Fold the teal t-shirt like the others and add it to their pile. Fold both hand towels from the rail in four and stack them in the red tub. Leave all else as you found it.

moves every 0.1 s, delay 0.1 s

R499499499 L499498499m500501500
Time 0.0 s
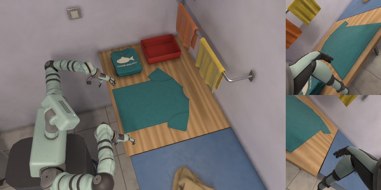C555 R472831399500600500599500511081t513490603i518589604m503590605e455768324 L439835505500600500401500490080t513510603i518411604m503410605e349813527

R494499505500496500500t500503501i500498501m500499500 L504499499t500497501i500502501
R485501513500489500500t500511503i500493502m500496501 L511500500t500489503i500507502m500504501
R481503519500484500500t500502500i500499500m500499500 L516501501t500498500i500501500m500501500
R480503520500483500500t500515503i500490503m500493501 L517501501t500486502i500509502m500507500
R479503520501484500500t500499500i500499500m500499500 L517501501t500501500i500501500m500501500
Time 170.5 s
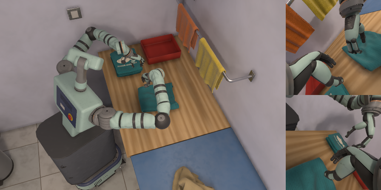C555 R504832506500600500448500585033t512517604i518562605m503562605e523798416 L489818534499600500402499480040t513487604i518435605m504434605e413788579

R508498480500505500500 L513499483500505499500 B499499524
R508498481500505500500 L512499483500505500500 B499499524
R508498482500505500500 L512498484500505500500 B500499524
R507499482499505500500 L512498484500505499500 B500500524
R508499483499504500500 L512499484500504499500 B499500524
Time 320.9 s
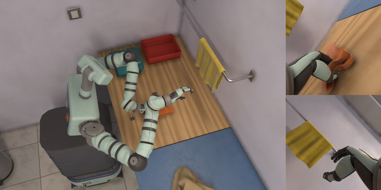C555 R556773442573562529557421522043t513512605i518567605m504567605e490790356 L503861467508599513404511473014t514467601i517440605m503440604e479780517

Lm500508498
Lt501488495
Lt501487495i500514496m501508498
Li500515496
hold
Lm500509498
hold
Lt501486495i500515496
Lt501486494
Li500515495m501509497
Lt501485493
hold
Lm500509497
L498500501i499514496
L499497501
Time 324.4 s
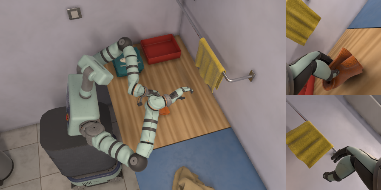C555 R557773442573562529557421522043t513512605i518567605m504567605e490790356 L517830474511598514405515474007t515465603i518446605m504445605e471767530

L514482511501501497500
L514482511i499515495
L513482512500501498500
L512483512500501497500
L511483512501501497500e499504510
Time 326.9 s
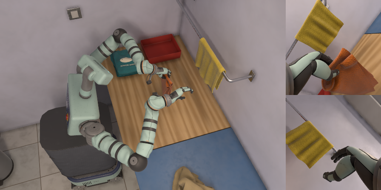C555 R556773442573562529557421522043t513512605i518567605m504567605e490789356 L533803495524595518406527480007t515465603i518446605m503446606e463765548

hold
hold
hold
hold
hold
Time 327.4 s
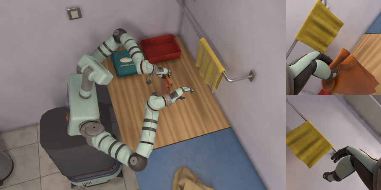C555 R556773442573562529557421522043t513512605i518567605m504567605e490789356 L533803495524595518406527480007t515465603i518446605m503446606e463765548

hold
hold
hold
hold
hold
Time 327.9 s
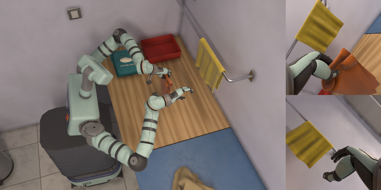C555 R556773442573562529557421522043t513512605i518567605m504567605e490789356 L533803495524595518406527480007t515465603i518446605m503446606e463765548

hold
hold
hold
hold
hold
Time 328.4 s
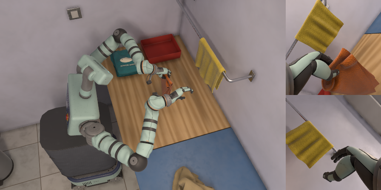C555 R556773442573562529557421522043t513512605i518567605m504567605e490789356 L533803495524595518406527480007t515465603i518446605m503446606e463765548

hold
hold
hold
hold
hold
hold
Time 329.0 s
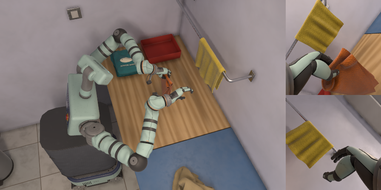C555 R556773442573562529557421522043t513512605i518567605m504567605e490789356 L533803495524595518406527480007t515465603i518446605m503446606e463765548

L499493508500500499500
L500488516501501498500
L500487519501501498500
L500487520501501498500
L500487520501501498500
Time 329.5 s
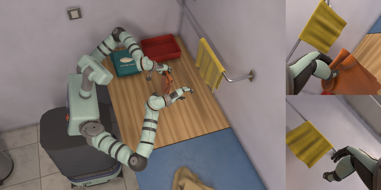C555 R556773442573562529557421522043t513512605i518567605m504567605e490789356 L534800501526595518406529481006t515465603i518446605m503446606e461766552

L501488520501501498500
L501489520502501498500
L500489522502501497500
L500490523501501497500
L500491523501501498500
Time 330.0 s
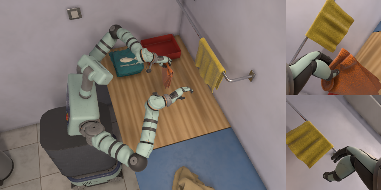C555 R557774442573562529557421522043t513512605i518567605m504567605e490789356 L535794512530593520407533484006t515465603i517446605m503446606e456767560

L501492523501501498500
L501492523501501498500
L501493525501501498500
L501493527501501497500
L501493528502501497500
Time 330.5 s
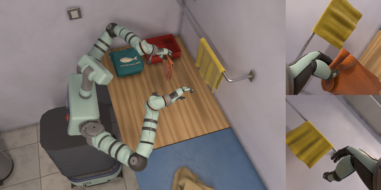C555 R556773442573562529557421522043t513512605i518567605m504567605e490789356 L537790525533592521408537486006t515465602i517445605m503446606e450770568

L500493528502501498500
L501493529501501498500
L501494530501501497500
L501495530501501497500
L501495530501501497500
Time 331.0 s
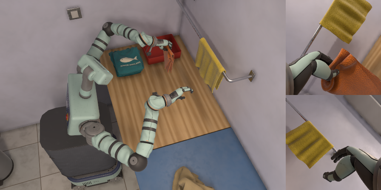C555 R556773442573562529557421522043t513512605i518567605m504567605e490789356 L538787542538590522409541489006t515464602i517445605m503446606e443775575

L501496530502501497500
L501497529502501498500
L501498529501501498500
L501498529
L501498529501500498500e493503504
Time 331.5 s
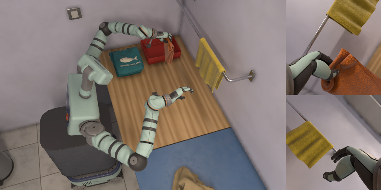C555 R556773442573562529557421522043t513512605i518567605m504567605e490789356 L540786559542588523411545492006t515464602i517445605m503446606e437779580

L501498530501500498500
L501498531501500498500
L501499531501500498500
L502499530501501498500
L502499528501501498500
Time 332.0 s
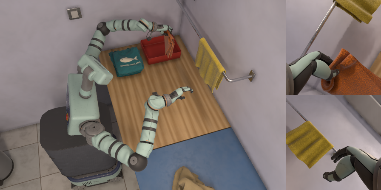C555 R556773442573562529557421522043t513512605i518567605m504567605e490790356 L541787576544586524412547493006t515464602i517445605m503446606e433781582

L501499527501500498500
L501499524501500498500
L502499521501500498500
L503499518501500498500
L503500516501500498500
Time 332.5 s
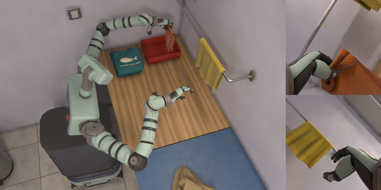C555 R556773442573562529557421522043t513512605i518567605m504567605e490790356 L543787591547585525414550494006t515464602i517445605m503446606e432783584

L502501515501500498500
L502502515
L502503514500500498500
L502503513
L502504512501500499500
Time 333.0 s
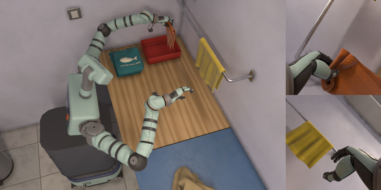C555 R556773442573562529557421522043t513512605i518567605m504567605e490790356 L546789600550583525415552495006t515464602i517445605m503446606e433785584

L503505510501500498500
L503506509501499498500
L502506507
L502505505501500499500
L502506504e506501498
